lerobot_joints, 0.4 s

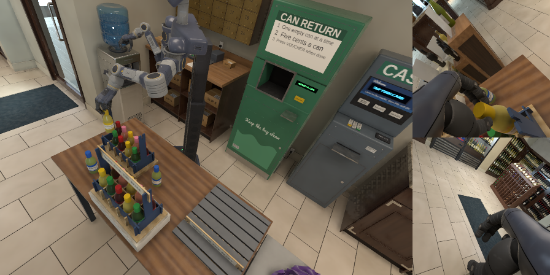R joints 63 27 -16 118 40 -97 -21, 423 -408 346, 24 -1 -97, 97 -4 24, 38, tips 15 20 124, 24 73 125, 7 74 125, -10 40 66, -21 39 60. L joints 66 90 -104 114 45 -80 97, 466 324 280, 1 1 -100, -76 -65 -1, 19, tips 15 -30 124, 24 -63 126, 7 -64 125, -10 -43 56, -22 -41 51. Torso joints 787. Base. Camera 185 1314 1013, -24 -70 -67, -97 18 15
{"right_j1.pos": 62.9, "right_j2.pos": 26.6, "right_j3.pos": -15.9, "right_j4.pos": 117.6, "right_j5.pos": 40.1, "right_j6.pos": -97.3, "right_j7.pos": -21.4, "right_grip.pos": 40, "right_thumb_x.pos": 15.2, "right_thumb_y.pos": 20.1, "right_thumb_z.pos": 124.5, "right_index_x.pos": 23.6, "right_index_y.pos": 73.5, "right_index_z.pos": 125.4, "right_middle_x.pos": 6.6, "right_middle_y.pos": 73.5, "right_middle_z.pos": 125.1, "right_ring_x.pos": -9.8, "right_ring_y.pos": 40.3, "right_ring_z.pos": 66.1, "right_little_x.pos": -21.1, "right_little_y.pos": 39.1, "right_little_z.pos": 59.6, "left_j1.pos": 66.0, "left_j2.pos": 89.6, "left_j3.pos": -103.6, "left_j4.pos": 113.6, "left_j5.pos": 45.5, "left_j6.pos": -79.5, "left_j7.pos": 96.8, "left_grip.pos": 20, "left_thumb_x.pos": 15.2, "left_thumb_y.pos": -29.7, "left_thumb_z.pos": 124.3, "left_index_x.pos": 23.8, "left_index_y.pos": -62.9, "left_index_z.pos": 125.5, "left_middle_x.pos": 6.6, "left_middle_y.pos": -64.5, "left_middle_z.pos": 125.4, "left_ring_x.pos": -9.7, "left_ring_y.pos": -43.2, "left_ring_z.pos": 55.6, "left_little_x.pos": -21.9, "left_little_y.pos": -41.4, "left_little_z.pos": 51.0, "t1.pos": 787.3, "forward.pos": 0.0, "left.pos": 0.0, "turn_left.pos": 0.0}

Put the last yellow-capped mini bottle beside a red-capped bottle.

{"right_j1.pos": 63.0, "right_j2.pos": 26.7, "right_j3.pos": -15.9, "right_j4.pos": 117.7, "right_j5.pos": 40.2, "right_j6.pos": -97.4, "right_j7.pos": -21.4, "right_grip.pos": 40, "right_thumb_x.pos": 15.3, "right_thumb_y.pos": 20.1, "right_thumb_z.pos": 124.5, "right_index_x.pos": 23.6, "right_index_y.pos": 73.5, "right_index_z.pos": 125.3, "right_middle_x.pos": 6.6, "right_middle_y.pos": 73.5, "right_middle_z.pos": 125.1, "right_ring_x.pos": -9.8, "right_ring_y.pos": 40.4, "right_ring_z.pos": 65.5, "right_little_x.pos": -20.9, "right_little_y.pos": 39.0, "right_little_z.pos": 59.6, "left_j1.pos": 64.0, "left_j2.pos": 83.3, "left_j3.pos": -110.8, "left_j4.pos": 110.2, "left_j5.pos": 36.6, "left_j6.pos": -76.4, "left_j7.pos": 101.0, "left_grip.pos": 4, "left_thumb_x.pos": 17.0, "left_thumb_y.pos": -50.8, "left_thumb_z.pos": 117.1, "left_index_x.pos": 21.8, "left_index_y.pos": -51.2, "left_index_z.pos": 121.7, "left_middle_x.pos": 6.1, "left_middle_y.pos": -53.8, "left_middle_z.pos": 120.7, "left_ring_x.pos": -9.8, "left_ring_y.pos": -42.5, "left_ring_z.pos": 55.7, "left_little_x.pos": -21.6, "left_little_y.pos": -41.4, "left_little_z.pos": 51.0, "t1.pos": 786.7, "forward.pos": -0.1, "left.pos": 0.0, "turn_left.pos": 0.0}
